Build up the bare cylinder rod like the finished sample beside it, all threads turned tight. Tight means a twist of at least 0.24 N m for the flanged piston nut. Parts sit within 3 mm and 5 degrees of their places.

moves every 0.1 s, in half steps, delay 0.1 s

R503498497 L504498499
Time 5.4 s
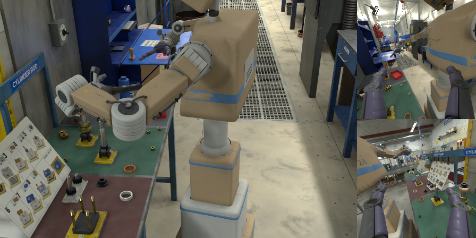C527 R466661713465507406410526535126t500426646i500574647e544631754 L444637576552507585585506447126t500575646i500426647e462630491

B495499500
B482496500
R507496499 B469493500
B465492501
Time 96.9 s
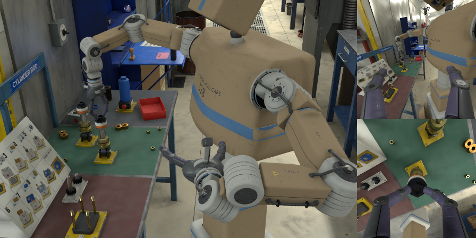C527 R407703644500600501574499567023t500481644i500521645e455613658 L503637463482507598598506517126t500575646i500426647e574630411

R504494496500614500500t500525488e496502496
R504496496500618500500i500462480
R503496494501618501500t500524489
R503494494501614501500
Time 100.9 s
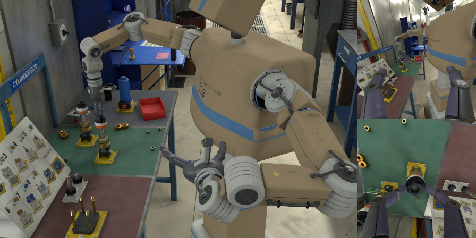C527 R407703643501600500520500402040t500472646i500528647e454610657 L503637463482507598598506517126t500575646i500426647e574631411

R501498501499386501500e497502497
R503498500499386501500
R504498502500388500500
R503496500500388500500e496504496
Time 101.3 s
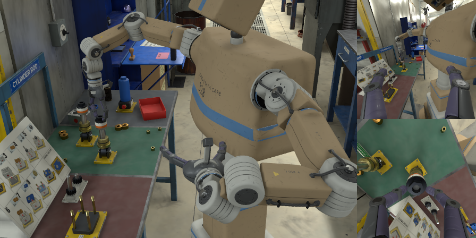C527 R407703644500600500585500447040t500472646i500528647e454610657 L504637463482507598598506517126t500575646i500426647e574630411

R503496500500388500500
R503498500500388500500
R503498500500386500500e496500496
R503498500500386500500
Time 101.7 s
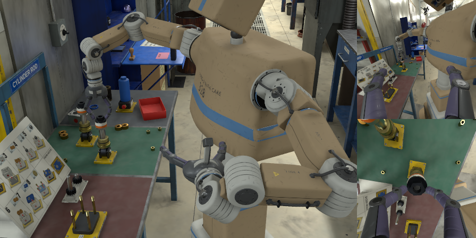C527 R407703643500600500597499524040t500472646i500528647e454610657 L503637463482507598598506517126t500575646i500426647e574630411

R504498502500388500500
R503496500499388501500t500501500i500498500e500502500
R503496500499386501500t500506499i500490498
R503498500500388500500t500505500i500495500e499506501
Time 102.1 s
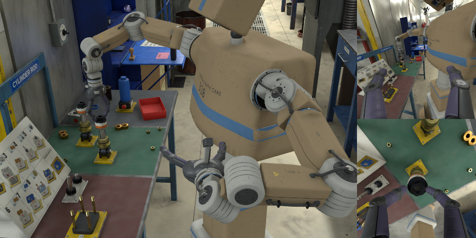C527 R408703644500600500551500586036t500473646i500525647e455611658 L503637463482507598598505517126t500575646i500426647e574630411

R500498500500400500500t500504500i500499500
R500498500500424500500i500499500
R503498500500482500500t500511496i500480493
R504496499500544500500t500524490i500463483
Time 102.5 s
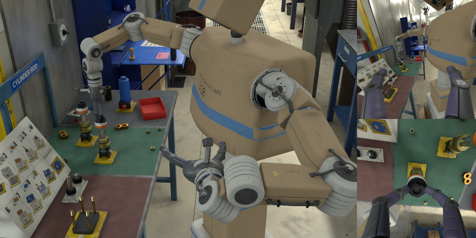C527 R407703644500600500504500600027t500479645i500523646e454611658 L503637463482507598598506517126t500575646i500426647e574630411

R504496499500586500500t500530484i500455473
R504496499500604500500t500527486i500458475
R504496499500612500500t500525488i500460478
R504496499501616501500t500523490i500462481
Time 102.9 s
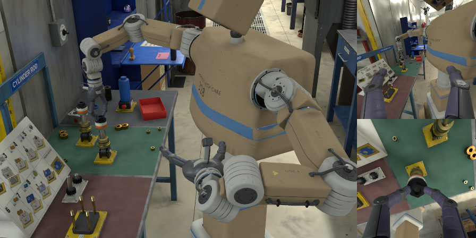C527 R407704644500600500557500582024t500481644i500521646e454612658 L503637463482507598598506517126t500575646i500426647e574630411

R504496496501616501500t500522490i500464482
R504496496500614500500t500521491i500465483
R504496496499616501500i500466483
R503496494499614501500t500520491i500467484e499500499
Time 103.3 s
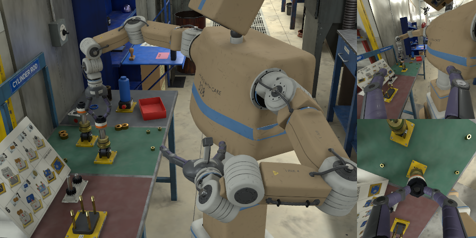C527 R407704644500600501600500506024t500481645i500521646e455615659 L503637463482507598598506517126t500575646i500426647e574630411

R503496494500616500500t500520492
R502496493500614500500i500468485
R502496493500616500500e496500493
R500496494499616501500t500520492i500469486
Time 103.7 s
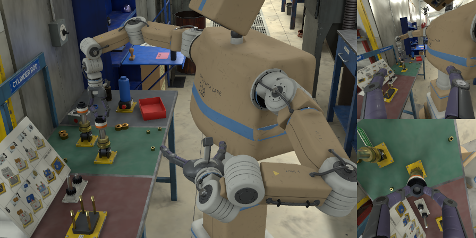C527 R408704644501600501573500432024t500480645i500521646e455615658 L504637463482507598598506517126t500575646i500426647e574630411

R500496494499612501500
R500496494500612500500t500519492i500471487e496500496
R497496494500616500500
R497496494500616500500t500518493i500472488
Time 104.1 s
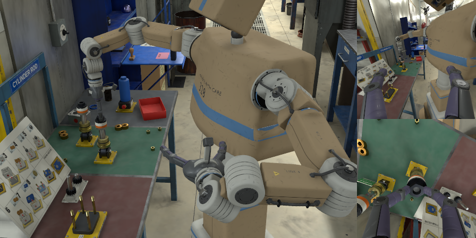C527 R408704644501600500504500400024t500480645i500520646e455615658 L504637463482507598598505517126t500575646i500426647e574631411

R499496496500616503500i500473488e499496499
R497496497500616503500 Le496500501
R497496497499614501500t500518493i500475489e499496499
R499496499499612501500t500517493i500476490
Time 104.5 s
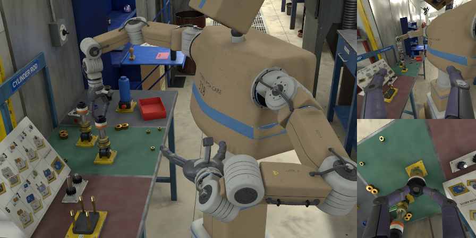C527 R408704644501600500430500428024t500479646i500520646e455616659 L504637463482507598598505517126t500575646i500426647e573631411

R499496499500614500500i500477491e496492496
R500496500501616501500t500517494i500478491
R500496500501614501500
R500496500500614503500t500513496i500483494
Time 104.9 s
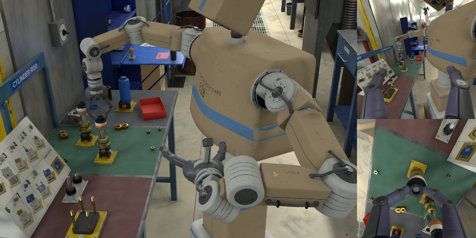C527 R408704644500600500400500500024t500479646i500520646e455615659 L503637463482507598598506517126t500575646i500426647e573631411

R500496500499600501500t500504499i500494499
R501496499499584501500t500499500i500501500
R501498499500550500500t500497500i500503500
Rt500495500i500504500
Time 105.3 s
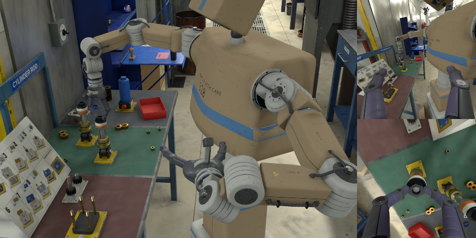C527 R407704643500600499417500555029t500476646i500522647e455617659 L504637463482507598598506517126t500575646i500426647e574631411

Rt500494500i500506500
Rt500496500
Rt500499500
hold
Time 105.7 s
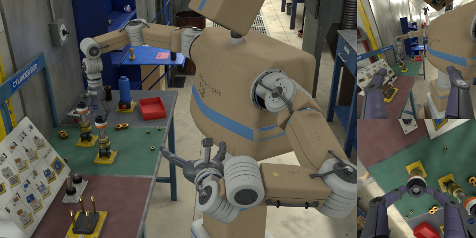C527 R407704643500600500417500556040t500471646i500527647e455617659 L503637463482507598598506517126t500575646i500426647e574631411

R503496500500486500500
R503496500500458500500
R503496500500428500500e494488497
R503498500500408500500
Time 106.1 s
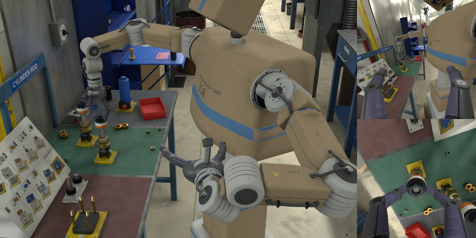C527 R407704644500600500405500532040t500471646i500528647e455616659 L503637463482507598598506517126t500575646i500426647e574631411

R503496500500398500500t500503499i500495499e495484491
R503496500500394500500t500511497i500483495
R503496500499402501500t500510500i500490500
R503496500499412501500t500498501
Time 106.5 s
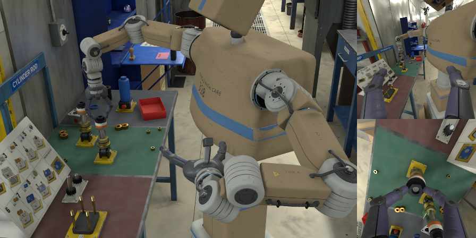C527 R408703643500600500408500462028t500475646i500520645e455614659 L504637463482507598598506517126t500575646i500426647e574631411

R501496501500438500500t500510497i500487496
Rt500522490i500470484
R503498500500498500500t500527487i500466480
R503496500500506500500t500522491i500471485
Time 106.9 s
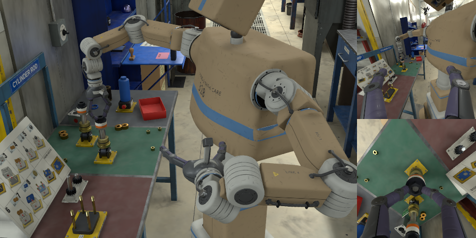C527 R407703644500600500421500439024t500477645i500518645e455613658 L503637463482507598598505517126t500575646i500426647e574631411

R503496500500516500500t500521491i500473486
R503496500500532500500t500514495i500481492
R503496500500552500500t500512496i500485494
R503496500500568500500
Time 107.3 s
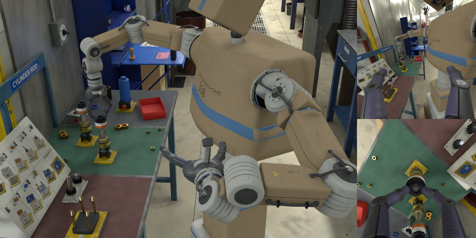C527 R407703644500600500410500457024t500477645i500518645e455614659 L503637463482507598598506517126t500575646i500426647e574631411

R503496500500580500500t500513495i500481492e497500497
R503496500500582500500t500517493i500477489
R501496499501574501500t500520492i500472486
R503496500501564501500t500523490i500468483
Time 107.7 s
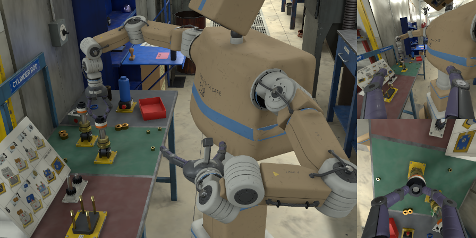C527 R407703644500600500400500504025t500477645i500519645e455614659 L503637463482507598598506517126t500575646i500426647e574630411

R503496500500554500500t500527488i500464480
R503496500500548500500t500529486i500460476
R504498504500542500500
R508498509500536500500t500529486i500460475
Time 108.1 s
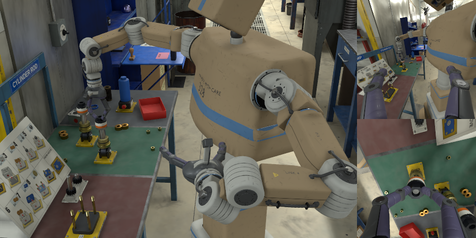C527 R407703642499600499408500539018t500481643i500516644e455615659 L503637462482507598598505517126t500575646i500426647e574631411

R514502515501530499500t500522489i500464477
R512504516503526497500
R514504517503518497500
hold
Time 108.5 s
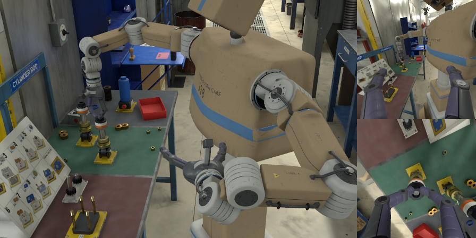C527 R406702641499600498418500557009t500488641i500513644e455616659 L503637462482507598598506517126t500575646i500426647e574630411

R516506518503504497500
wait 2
Rt500517492i500467480
Rt500504499i500485492
Rt500488504i500508501
Rt500482504i500517502
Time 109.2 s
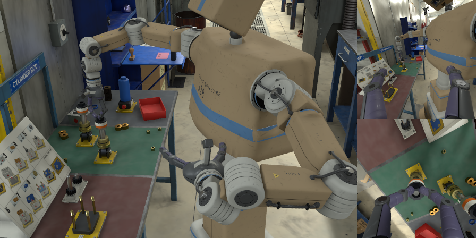C527 R406702641498600498419499558011t500487642i500514644e455616659 L503637462482507598598506517126t500575646i500426647e574630411

Rt500479505i500519503
Rt500484503i500515502
Rt500496501i500506501
Rt500502500i500499500
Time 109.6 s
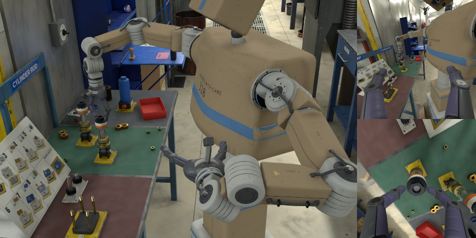C527 R408703644500600500419500559051t500466647i500533647e456616659 L504637463482507598598506517126t500575646i500426647e574631411

hold
hold
hold
hold
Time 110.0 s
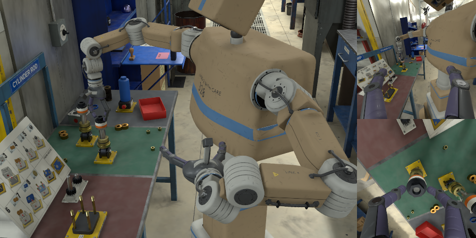C527 R408703644500600500419500559045t500469646i500531647e455616659 L504637463482507598598506517126t500575646i500426647e574630411

hold
R503496500500474500500
R503498500500446500500t500502499i500498499
R503498500500422500500t500501500i500498500e494490497
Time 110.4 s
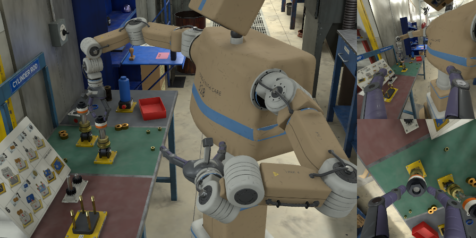C527 R408703644500600500410500544044t500470646i500530647e455616659 L503637463482507598598506517126t500575646i500426647e574630411

R503498500500414500500t500501500
R503498500500422500500t500507499i500490498
R504498502500438500500t500501500i500499500
R503498500500466500500t500501500
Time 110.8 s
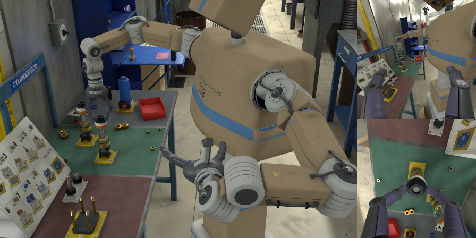C527 R408704644500600500400500491034t500474646i500524646e455614659 L503637463482507598598506517126t500575646i500426647e574631411

Rt500498501i500503501
R503498500500498500500t500499500
R503496500t500506500i500494500
Rt500513500i500488500
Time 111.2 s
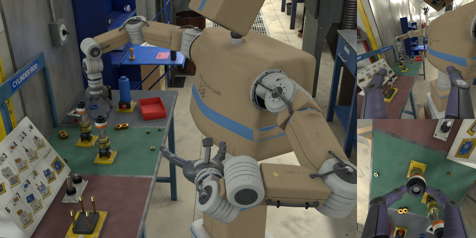C527 R408704644500600500401500486036t500473646i500526647e455614659 L503637463482507598598506517126t500575646i500426647e574631411

Ri500488500
Rt500502499i500496499
Rt500513493i500479490
Rt500525486i500463478
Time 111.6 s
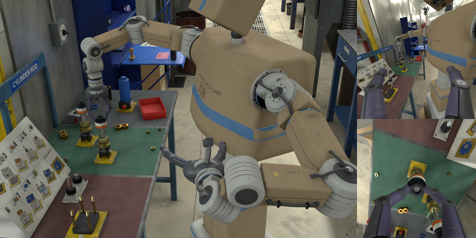C527 R408704644500600500401500486025t500479646i500520647e455614659 L504637463482507598598506517126t500575646i500426647e574631411

R503498500500502500500t500531483i500457473
R503496500499510501500i500459475
R503496500499518501500t500532484i500457474
R503496500500524500500
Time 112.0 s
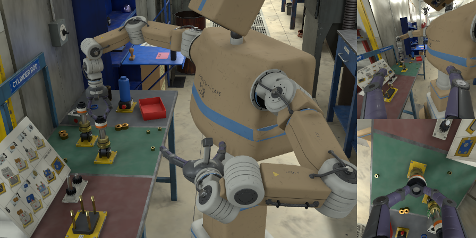C527 R408704644500600499400500490023t500480645i500519646e455615659 L503637463482507598598506517126t500575646i500426647e574631411

R503496500500524500500
R501496499500524500500
R503496500500522500500
R503496500500516500500
